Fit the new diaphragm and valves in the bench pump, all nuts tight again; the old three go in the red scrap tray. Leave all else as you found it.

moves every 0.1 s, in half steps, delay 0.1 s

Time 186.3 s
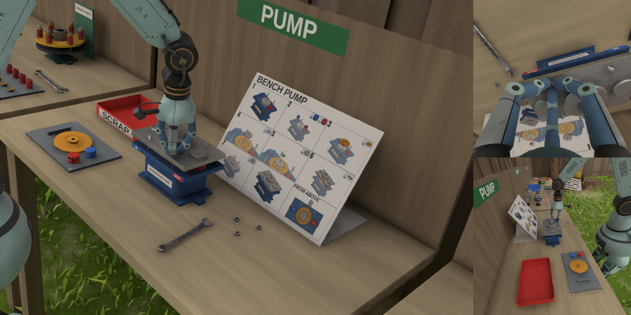C528 R479651535500600509472491595009t500487646i510506646m489507646e417531507

R498502498499388490500
R498502498499390490500
R498502500499388490500
R498504500499386490500
R500504500497394490500
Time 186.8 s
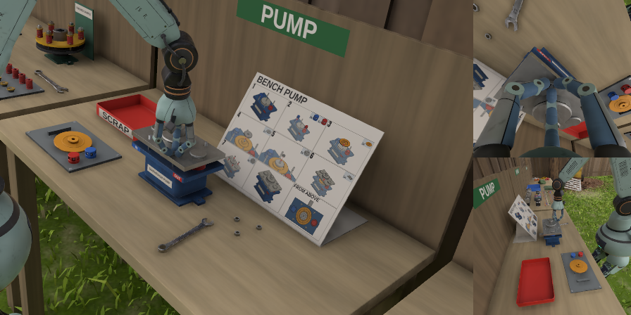C528 R479651535500600509406497533009t500487646i510505646m489506646e417531506

R500502500497434494500
R500502500500474498500
hold
hold
R500496498500508500500t500503499i497498498m504498498
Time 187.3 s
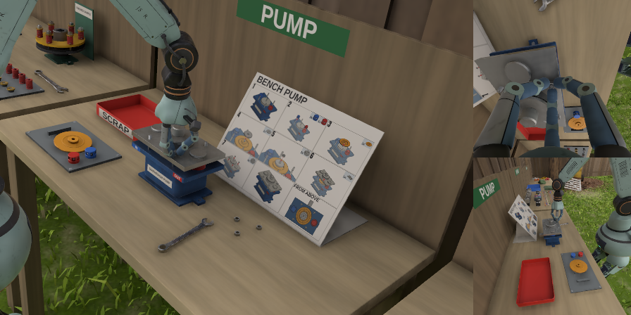C528 R479651535500600509400501494009t500487646i511505646m490506646e417531507

R500492498500520502500t500501500i499499500m501499500
R500492498500556504500t500499500i501501500m499501500
R500494500501592508500t500498500
R500496500501608510500i503502500m497502500
R500496500501610510500
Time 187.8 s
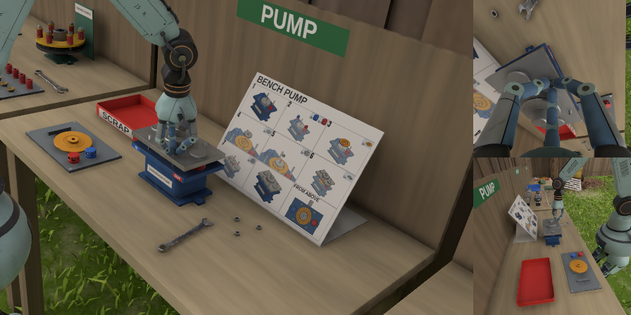C528 R479649535500600509410497543010t500486646i511506646m489507646e416530506

R500498500501612510500i502502500
R500498500501610510500i501501501m499500501
R500500500501610510500
R500500500501610510500t500499501
R500500500501614510500
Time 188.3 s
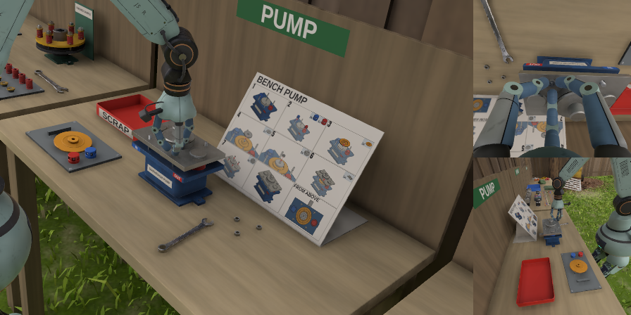C528 R479649535500600509502491600014t500485646i513507647m487508647e416530506

R500500500501612510500
R500500500501610510500
R500500500501610510500
R500500500501610510500
R500500500501612510500
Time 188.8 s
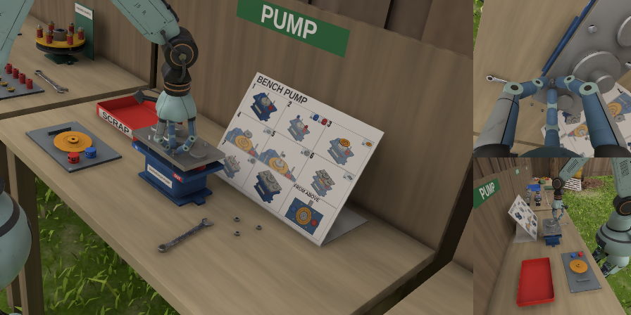C528 R479649535500600508587496548015t500484647i513507647m487507647e416530506

R500500500501612510500
R500500500501610510500
R500500500501612510500
R500500500501612510500
R500500500501610508500
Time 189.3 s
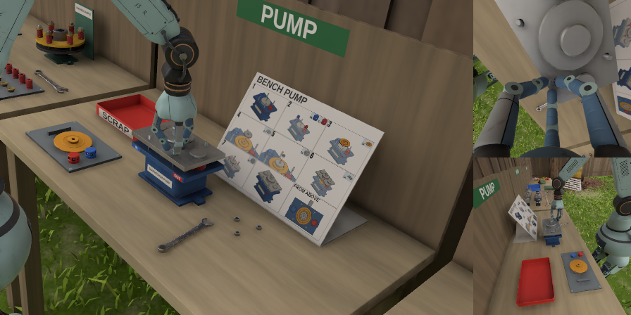C528 R479649535500600509585505448015t500484647i513507647m487507647e416530506

R500502500501610508500
R500502500501612510500
R500504500501612510500
R500504500501612510500
R500506500501606508500
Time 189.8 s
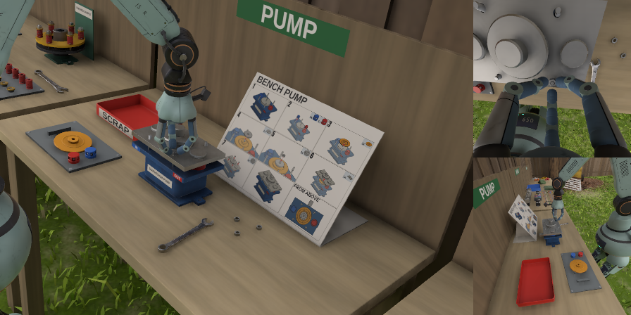C528 R479650535500600508509508401015t500484647i513507647m487507647e417530506

R500508500501582506500
R500510502500552504500
R500508502500526502500
hold
Ri500501500
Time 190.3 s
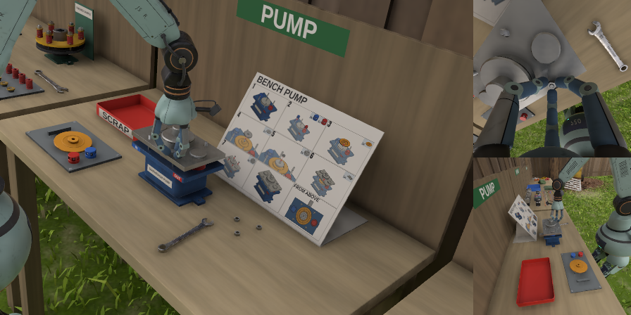C528 R479651535501600508455508411014t500484647i513507646m487508647e417531507

Rm499500500
Rt500506500i496499501m504497500
R500502500500492500500i496498501
R500502500500482500500t500504499i496498500m504497500
R498504500500472498500t500503498i498499499m503499499
R498504500500460496500t500507496i495496496m507497496
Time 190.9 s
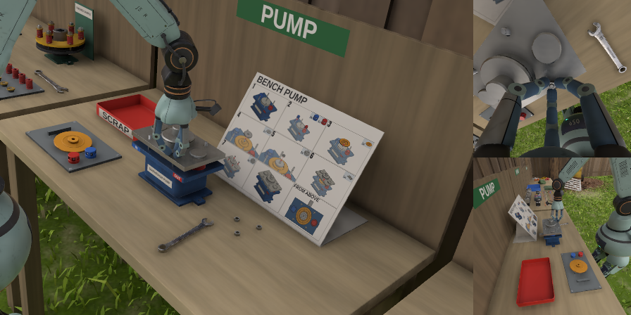C528 R479651535500600508463508408010t500486648i511507647m489506648e417531507

R500504500499432494500
R500504500499402492500
R500502500499388492500m505498497
R500502500499386490500
R500502500501386490500
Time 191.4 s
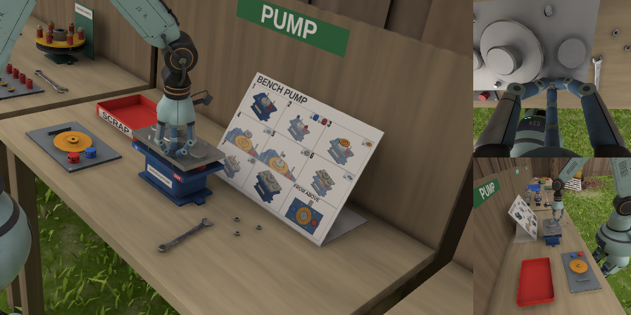C528 R479651535500600508548507412009t500487647i511507646m490506646e417531507

R498502500499388490500
R500502500499386490500
R500502500499386490500
R500502500499386490500
R498502500499388490500
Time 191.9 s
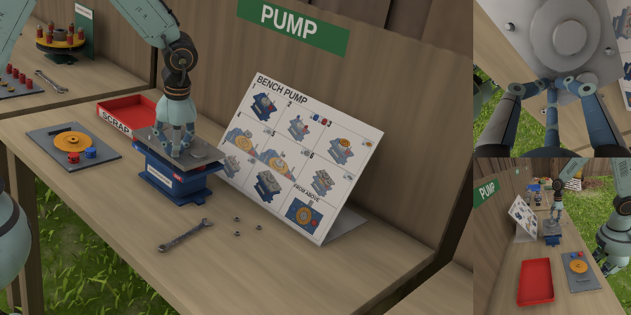C528 R479651535501600509599501486009t500488646i511507646m490506646e417531506

R498502500499384490500t500504499i494494497
R500502500499386490500
R500502500499388490500
R498504500497386490500
R500504500497386490500
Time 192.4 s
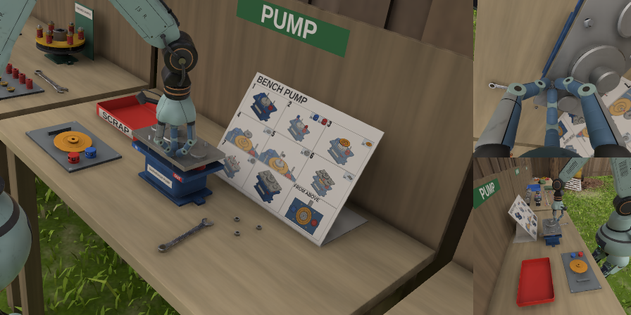C528 R479651535500600509562492578009t500488647i510507647m489507647e417531506

R500504500499386490500t500504498m507497497
R498504500499386490500
R498504500499386490500
R498502500499386490500
R498502500499388490500
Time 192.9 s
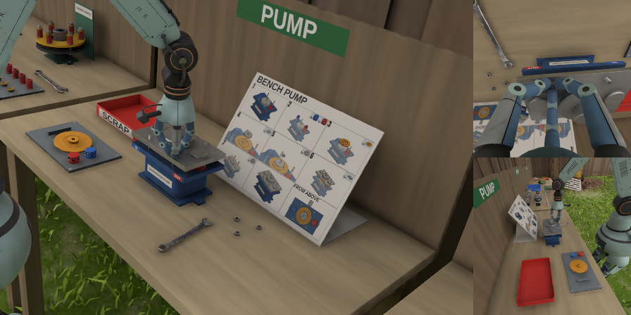C528 R479651535500600509452492588009t500488647i510507646m488507647e417531506

R498502500499388490500
R498502500499384490500
R498504500499384490500m508499497
R498504500499394490500
R498502500499432494500
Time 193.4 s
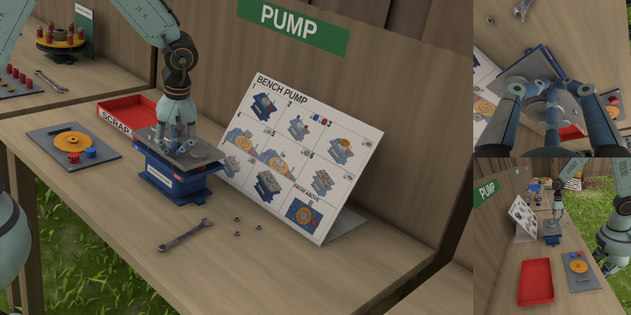C528 R479651535500600509401499514009t500487647i510506646m489506647e417531506

hold
hold
R498502500500498500500
hold
Rt500504499i496497498m505498498
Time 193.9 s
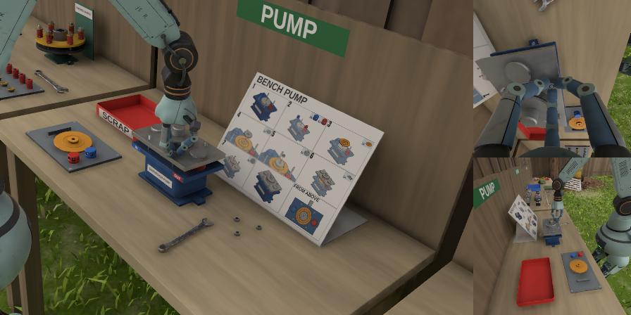C528 R479651535500600509400501494009t500487647i511506646m490506647e417531506

R500496498498506500500t500501499i499499499m502500499
R500492498498520502500t500499500i501501500m499501500
R498492498501554506500t500497500i503502500m498502500
R500494498503590508500t500498500
R500496500501608510500i502501500m498501500
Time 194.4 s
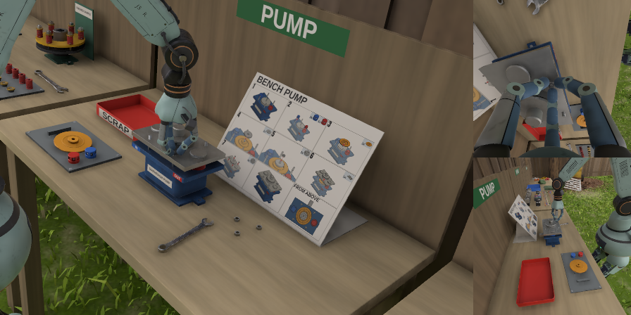C528 R479650535500600509403498523013t500485647i512507646m488507647e416530506

R500496500501610510500
R500496500501610510500t500500499
R500498500501612510500
R500500500501612510500
R500500500501612510500
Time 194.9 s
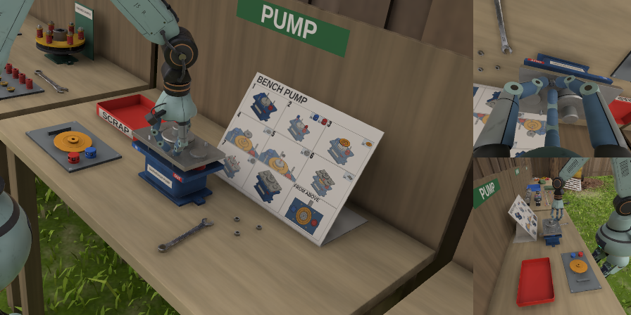C528 R479649535500600509481491598015t500484646i513507646m487508647e416530506

R500500500501612510500
R500500500501614510500
R500500500501612510500
R500500500501612510500
R500500500501610510500
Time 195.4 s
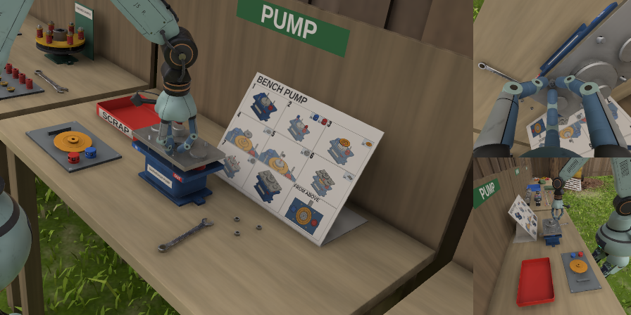C528 R479649535500600509569493572015t500484646i513507646m487508647e416530506

R500500500501610510500
R500500500501612510500
R500500500503612510500
R500500500503612510500
R500500500501610510500
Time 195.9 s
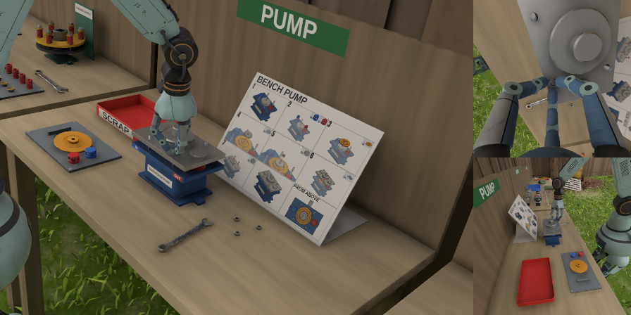C528 R479649535500600509594503467015t500484646i513507646m487508647e416530506

R500500500501612510500
R500502500501612510500
R500502500501610510500
R500504500501610510500
R500504500501612510500
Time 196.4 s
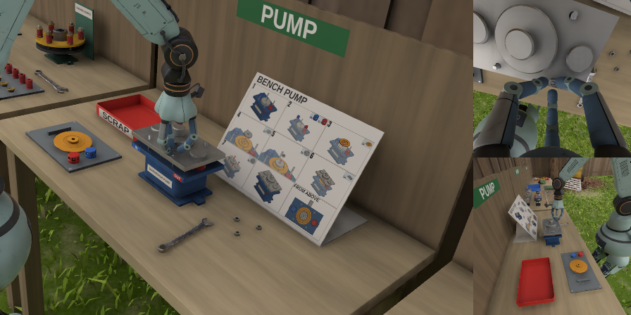C528 R479649535500600509519509402015t500484646i513507646m487508647e416530506

R500504500501608510500
R500508502501580508500
R500512502500550504500
R500508502500526502500
R500502500
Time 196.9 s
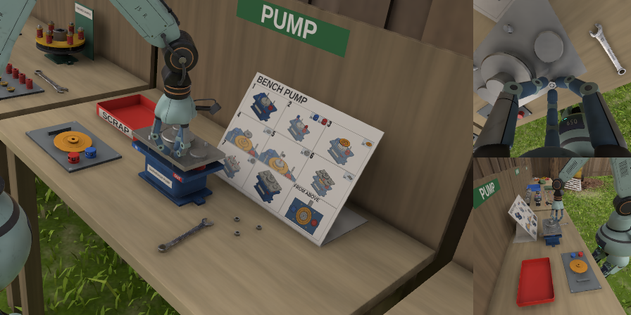C528 R479651535500600509457508410015t500484646i513507646m487508647e417531506

R500502500i500501501
hold
R500502500500498500500t500505500i496499501m504497500
R500502500500492498500
R500502500500484498500t500505500i496498500m504497500
R498502500500472498500t500502499i498499499m502499499
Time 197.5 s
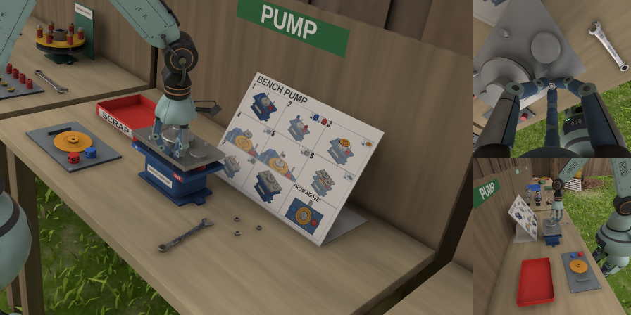C528 R479651535501600509459508409010t500486647i511507647m489507647e417530506

R498504500500460498500t500505497i494496496m506497496
R498504500499432494500i495496496
R500502500499404492500
R498502500499390490500m505498498
R498500500499388490500
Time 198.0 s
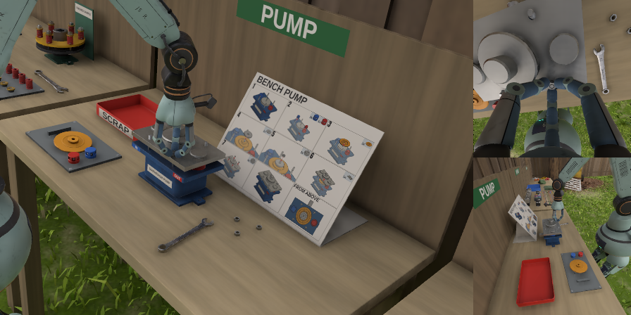C528 R479651535500600509518509402009t500487647i511507646m490506646e417531506

R500500500499388490500
R500502500499388490500
R498502500499390490500
R498500500499388490500
R500500500499388490500i495495497
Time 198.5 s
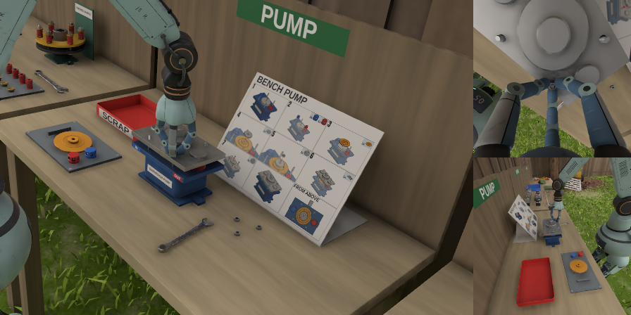C528 R479651535500600509597502477009t500488646i511507646m490507646e417531506

R500502500499388490500
R498502500499390490500
R498500500499388490500
R498502500499388490500
R498502500497388490500
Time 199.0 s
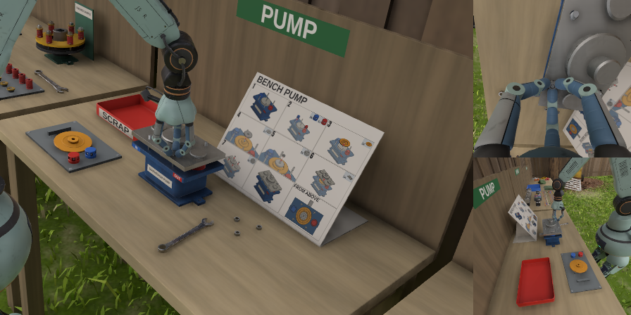C528 R479651535501600509569493572009t500488646i511507646m489507647e417530506

R498500500497388490500t500503499i495494497m506497497
R498502500499386490500
R498502500499388490500
R498500500499390490500
R498500500499388490500
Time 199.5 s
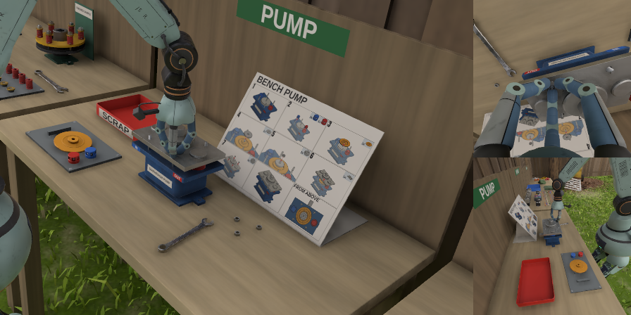C528 R479651535500600509471491595009t500487646i510506646m489507647e417531506

R500502500499388490500
R500502500499388490500
R498500500499388490500
R498502500499390490500
R500502500497396490500
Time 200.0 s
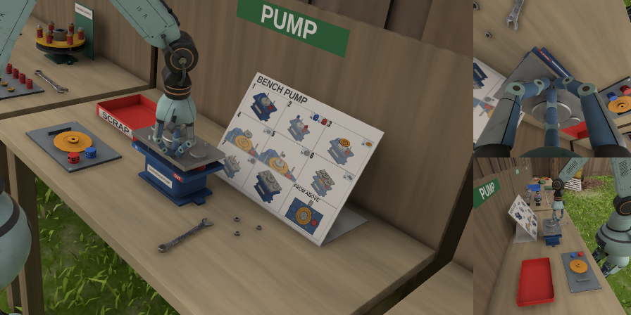C528 R479651535500600509406497533009t500487647i511505646m489506647e417531506

R500496498499434494500
R500492498500476498500
R500490498i496497498m506498497
R500486498
R500484498
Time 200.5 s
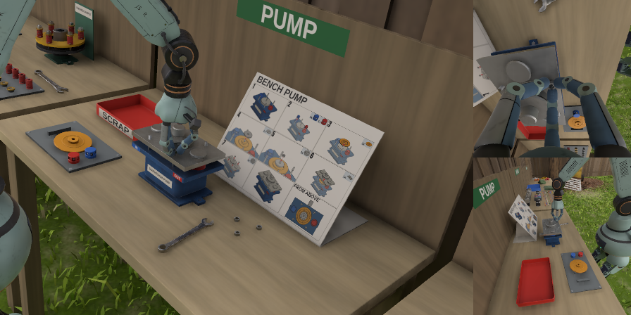C528 R479649535500600509400500494009t500487647i511505646m490507646e416530506

R500484500
R500490500
R500496500
Ri494498498m504497498
hold
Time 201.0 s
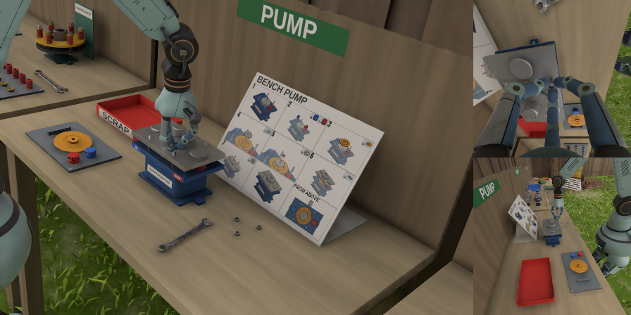C528 R479647535500600509400501494009t500487647i512505646m490507646e415529505

R502500496500504500500
R516496480498522502500
R531492460498544502500
R549496440498554504500
R560502426497556504500
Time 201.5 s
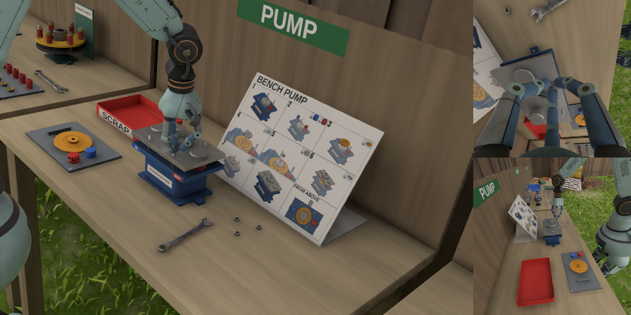C528 R483646529500600508401499516009t500487647i511506647m490507646e418530504

R565510420497556504500
R565518420496556502500
R563528422496556502500
R560538426496554502500
R554554433496556500500
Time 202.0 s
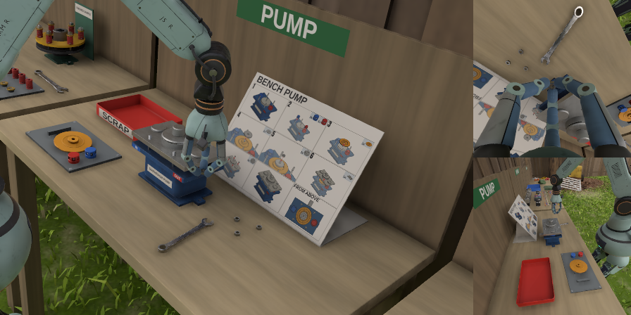C528 R501650508500600505423496563009t500487647i511506647m490507646e432537499

R549568440496556500500i494497497m504496498
R539582453496556500500
R528590468496554500500
R518584480496554500500
R509572489496554498500
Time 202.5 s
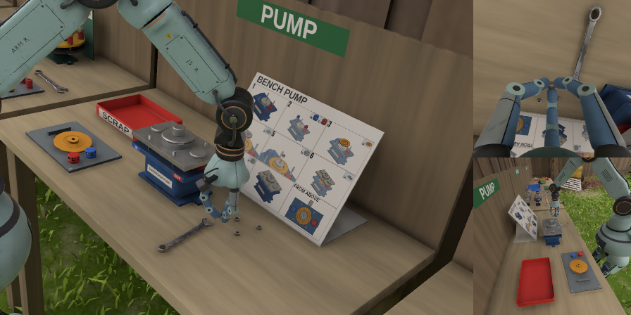C528 R512671495499600502465498594009t500487647i511506647m489506647e448551495

R503554496498544498500
R500536500500530498500
R500522500
R500516500498504500500
R500510500
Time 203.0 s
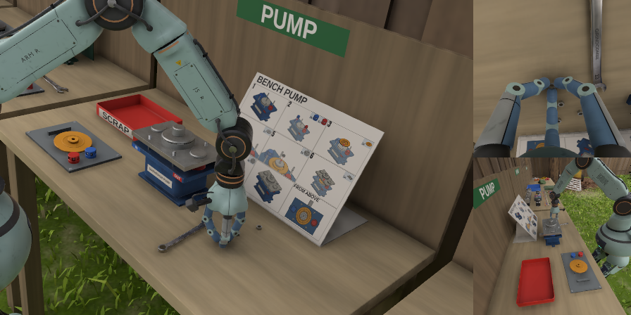C528 R512682494500600500493500600009t500487647i511506647m489506647e453556495

R500504500500500500500
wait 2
Rt500502499i497498499m502499499
Rt500499500i500499500m501500500
Rt500498500i502501500m498501500
Rt500497500i503502500m497502500
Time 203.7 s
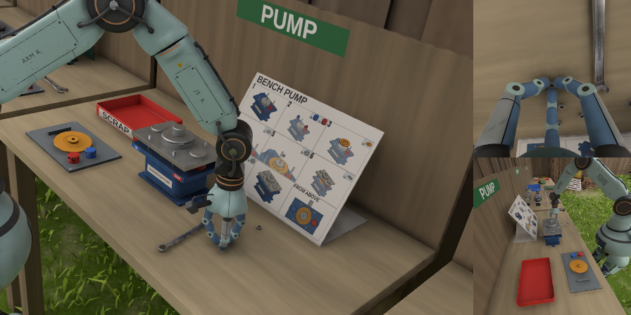C528 R512683494500600500494500600012t500485647i512506647m488507647e453556495

hold
Rm498501500
R500494500
R500484500
R500480500
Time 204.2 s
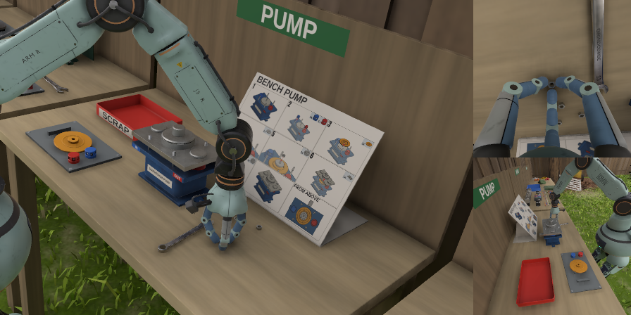C528 R512682494500600500493500600016t500484647i513508647m486508647e452555495

hold
hold
hold
hold
R498468502500498500500t500489500i511506500m490506500
R497436506500496500500t500477500i521512500m479512500
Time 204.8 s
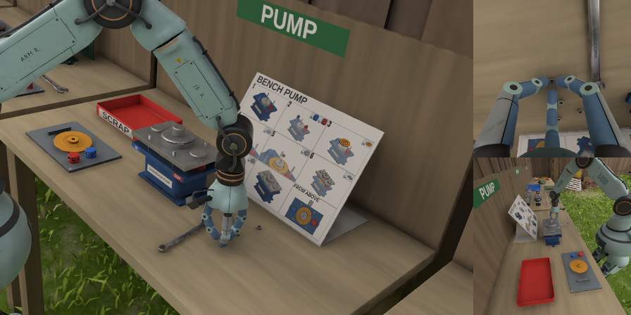C528 R512678494500600500493500600020t500482647i515509647m485509647e450553495

R492414513500494500500t500469500i530517500m470517500
R489406522500494500500t500470500i527516500m473516500
R482408532500496500500
R475414543500496500500
R469422556500494502500
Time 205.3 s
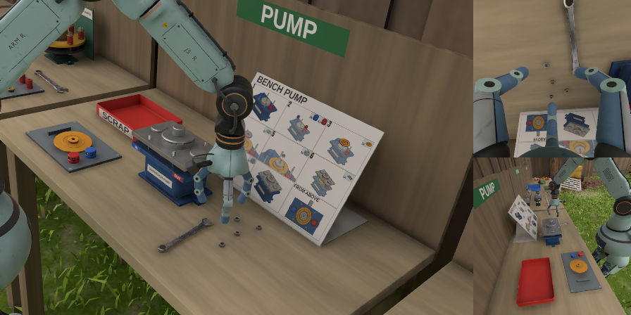C528 R508654501501600500488500599094t500445647i547527647m453527647e436540498

R466432565500494502500
R461446573500496502500
R457458580500496500500
R454468584500494500500
R454476586502494502500
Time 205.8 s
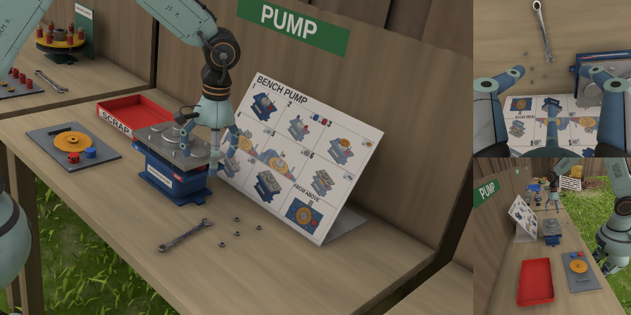C528 R498640519501600499484501599096t500444647i548528647m452528647e423533504

R452484588502496502500
R452492588500496502500
R453498590500494500500
R454506588502494500500
R461524573502496502500
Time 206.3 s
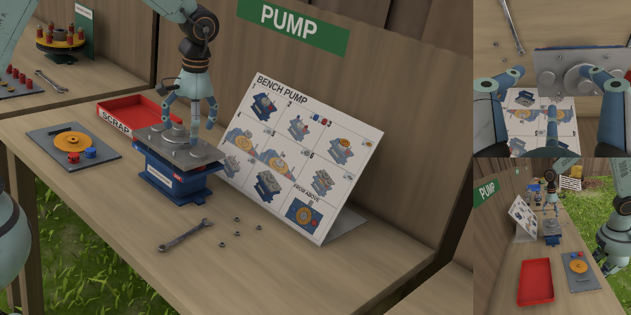C528 R484638545501600499479501598096t500444647i548528647m452528647e416531510

R469542556502496502500
R482550534
R495546513500498500500
R500536500
R500526498
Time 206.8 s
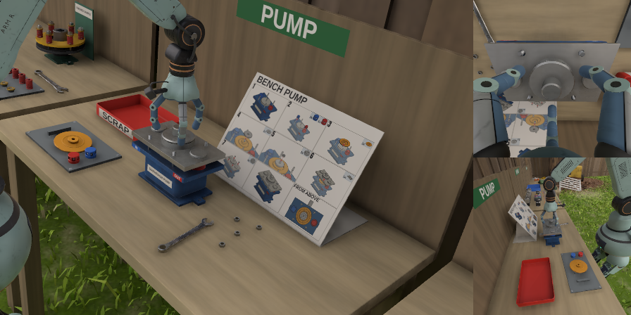C528 R479648553500600499476501597096t500444647i548528647m452528647e420534515

R500512500
R500504500
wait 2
Rt500505500i496497500m504498500
hold
Rm504498500
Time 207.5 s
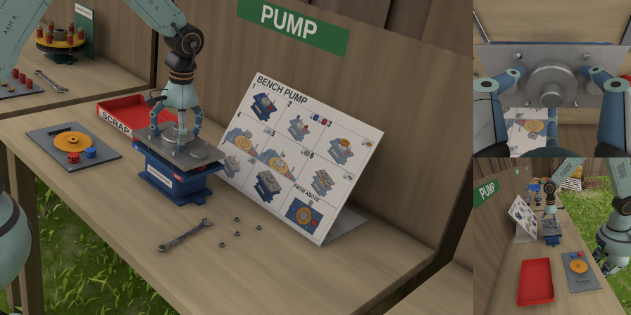C528 R479651553500600500476500597090t500447647i546526647m454527647e421535516

Rt500503500i496498500m504497500
Rt500504500i496498500m504497500
Ri496498500m504497500
Rt500504500i496497500m499500500
Rt500505500i496497500
Rt500500499i499500500m500500499
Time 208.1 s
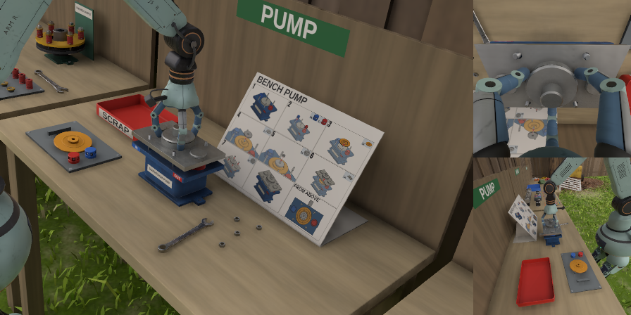C528 R479651553500600500476500597079t500453647i540523647m457525646e421535516

Rt500513498i484491497m519489497
Rt500526493i468482489m535480489
Rt500536488i458475479m545474480
Rm543475481
Rm543474481
Ri459477480
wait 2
R500488500
R500476500
R500468500
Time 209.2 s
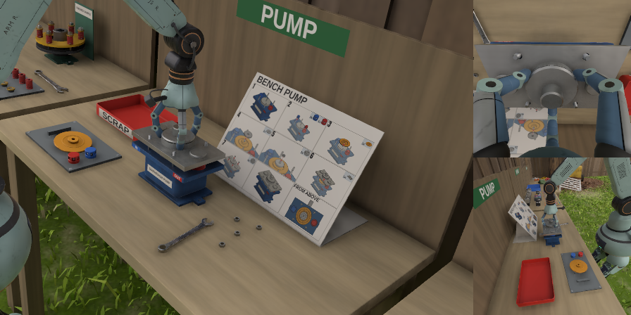C528 R479649553500600500476500597076t500455646i538523646m458525646e420534515

R500466500
R500460498
R496458497
R484458486
R468460470
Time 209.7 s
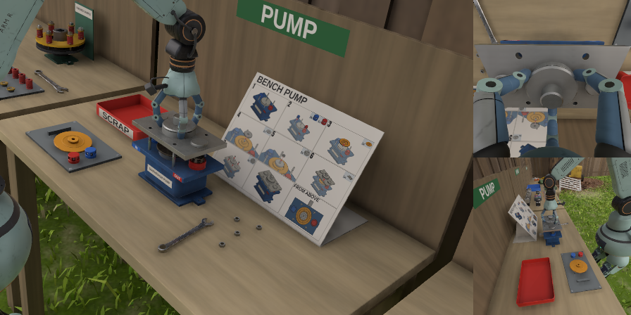C528 R478641552500600500476500597076t500455646i538523646m458525646e415531512

R448470450
R430482436
R423490431
R425498430
R434524439
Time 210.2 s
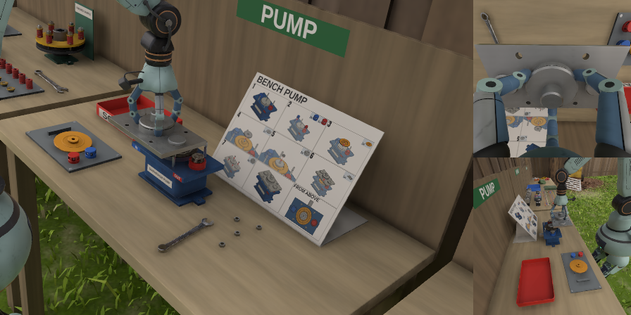C528 R461637535501600500476500597076t500455646i538523646m458525646e398523501

R446552452
R466578468
R482590482
R491598491
R496594497
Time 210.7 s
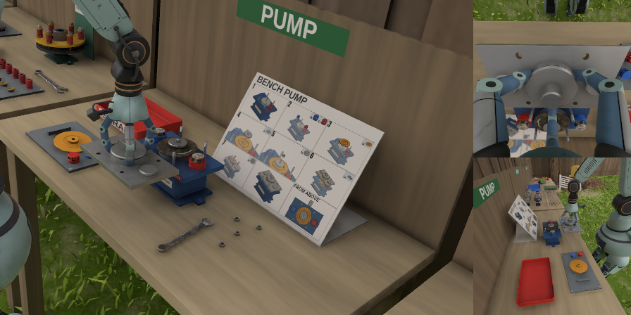C528 R452659527500600500476500597076t500455646i538523646m458525646e406526504

R498586498
R500570500
R500546500502500500500
R498528500
R498516500
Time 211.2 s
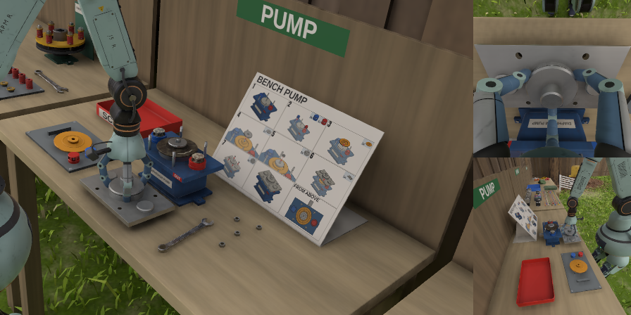C528 R452678527500600500476500597076t500455646i538523646m458525646e421534512

R500510500
R500504500
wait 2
R500502500t500517496i477487493m523485494
Rt500499500i500500501m501500500
R500502500t500498500i502501500m498501500
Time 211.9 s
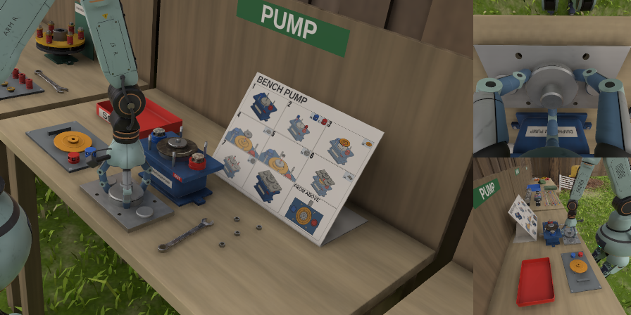C528 R452679527500600500476500597079t500453646i539523647m457525646e423535513

Rt500496500i503502500m497502500
Rt500494500i506503500m496502500
Rt500494500i506503500m496502500
Rt500497500i507503500m498500500
Rm501499500
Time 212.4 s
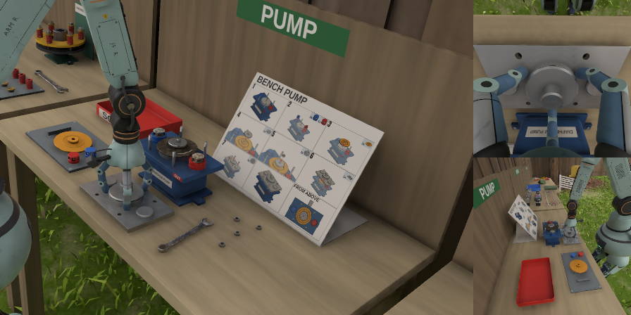C528 R452680527500600500477500597091t500447646i546527647m453527646e423535513

R500490500
R500468500i502501500
R500464498i499499500
R498482498i498499500
R500496500
